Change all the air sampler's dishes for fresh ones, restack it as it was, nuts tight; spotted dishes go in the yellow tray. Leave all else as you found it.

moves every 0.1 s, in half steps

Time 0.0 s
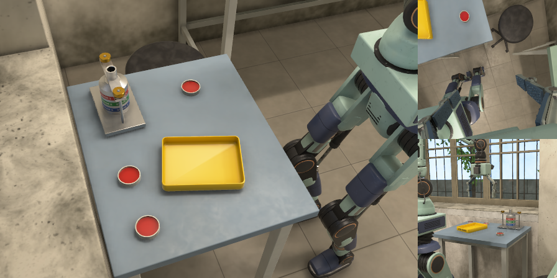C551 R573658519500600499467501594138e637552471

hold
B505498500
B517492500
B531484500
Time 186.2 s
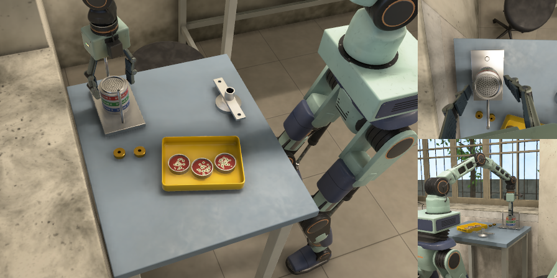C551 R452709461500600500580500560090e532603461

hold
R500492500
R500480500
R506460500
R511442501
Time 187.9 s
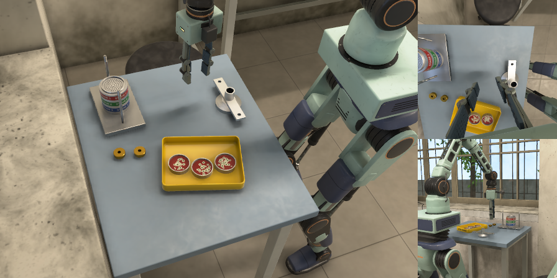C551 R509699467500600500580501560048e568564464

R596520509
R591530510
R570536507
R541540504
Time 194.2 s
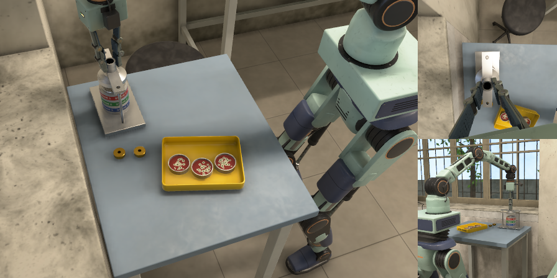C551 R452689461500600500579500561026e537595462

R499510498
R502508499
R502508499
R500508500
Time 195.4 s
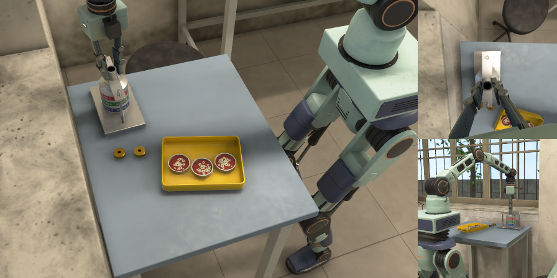C551 R453695461500600500579500561026e536597462

hold
hold
R500500500500500500519
hold
hold
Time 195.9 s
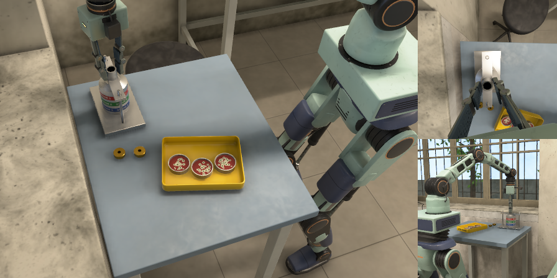C551 R452695461500600500579500561038e536597462

hold
hold
hold
R500492500
R500478500
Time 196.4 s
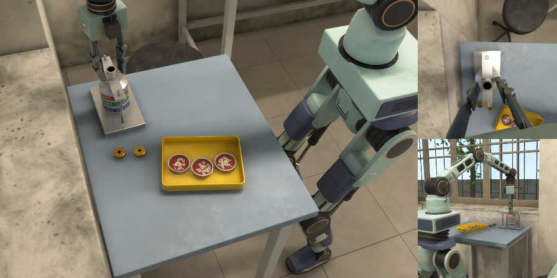C551 R452694461500600500579500561045e536597462

R500456500500496500500
R500436500500492500500
R508428488500482500500
R518430466500466500500
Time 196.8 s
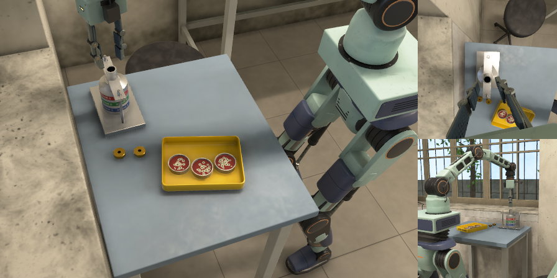C551 R453682460500600500575500567045e539592462

R531462441502454499503
R538508425502448499500
R539544420500448500500
R539554420500448500500
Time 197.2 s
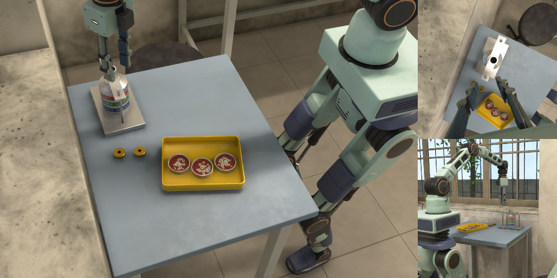C551 R459680447500600500549500587048e544586457

R542556421500448500500
R539560423500450500500
R534568433500450500500
R531580444500448500500
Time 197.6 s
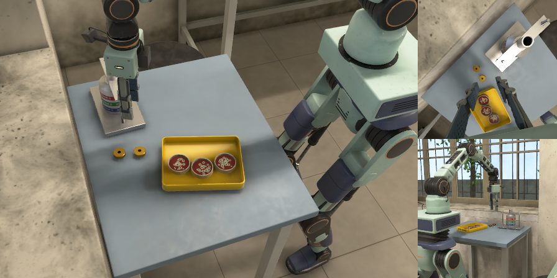C551 R469695429500600500507500600048e545587451

R521590460499450498500
R511596477499450498500
R503588492500462500500
R502570499498478501500
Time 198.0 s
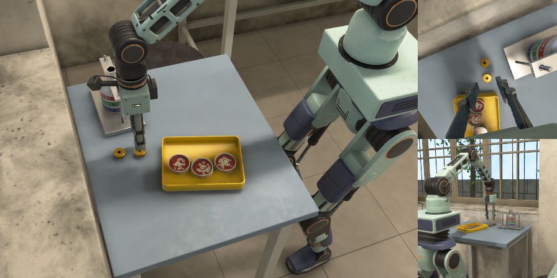C551 R472715423501600500472500596048e539595449

R500544500498490501500
R498522501
R500508500
R500502500500500500500
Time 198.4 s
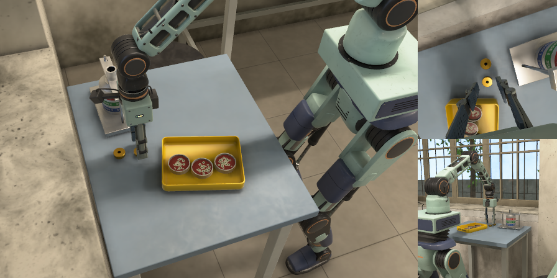C551 R472721423500600500467500595048e537598449

hold
hold
R500502500
R500506500
R502510499
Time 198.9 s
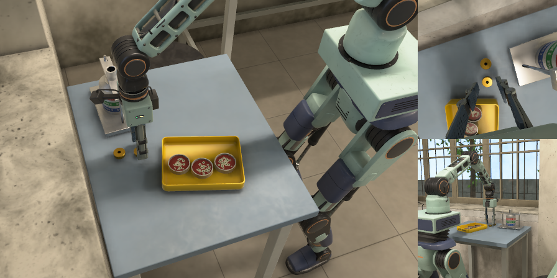C551 R472722423500600500467500595048e537599449

R500510500
R500512500
R500512500
R500512500
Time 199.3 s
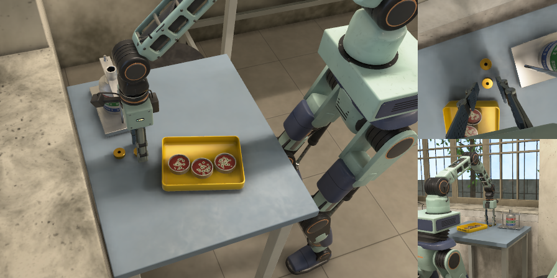C551 R472724423500600500467500595048e537600449

R500510500
R500508500
hold
hold
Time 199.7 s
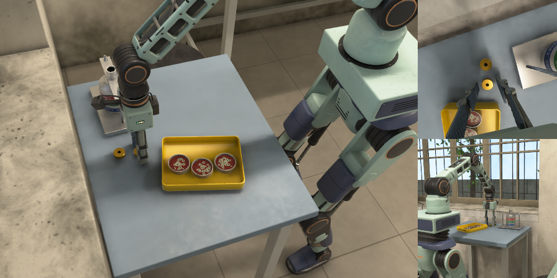C551 R472726423500600500467500595048e536601449

R500500500500500500472
hold
hold
hold
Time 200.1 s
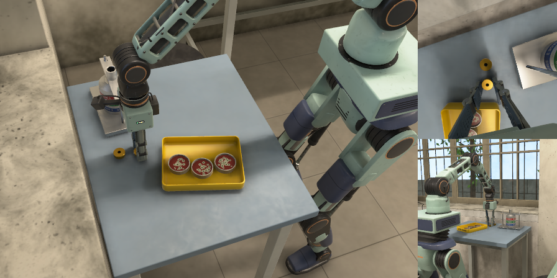C551 R472726423500600500467500595030e536601449

hold
hold
hold
hold
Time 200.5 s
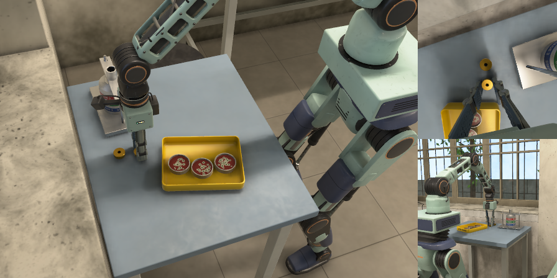C551 R472726423500600500467500595028e536601448

R500486500
R500468500500496500500
R500442500500480500500
R501424502500464500500
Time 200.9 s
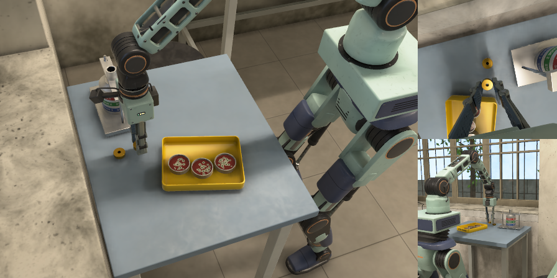C551 R472717423500600500458500591028e538597450

R500408503500448500500
R498402507502436499500
R487406525502430499500
R477414544502430499500
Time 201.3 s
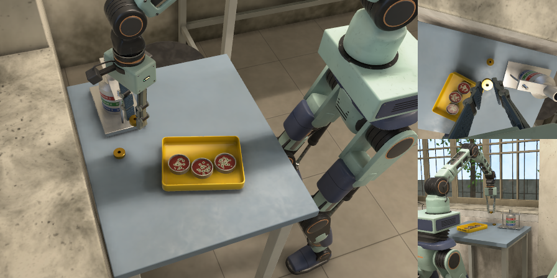C551 R471696426500600500420500560028e543588457

R467428563500430500500
R462440578500428500500
R459452584500428500500
R459458584502430499500
